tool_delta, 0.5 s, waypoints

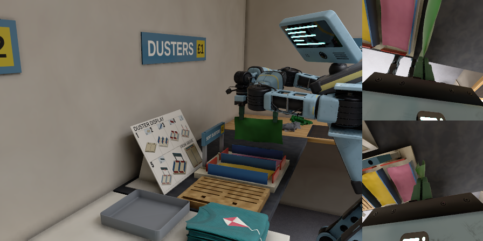R 316 340 1617, 0 100 0, 48 0 88, 2. L 471 339 1537, 0 100 0, 46 0 89, 2. Base. Camera 551, 0 21 98, 100 1 0

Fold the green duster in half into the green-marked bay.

R501501500500500500498 L500501500500500500498 B491530500
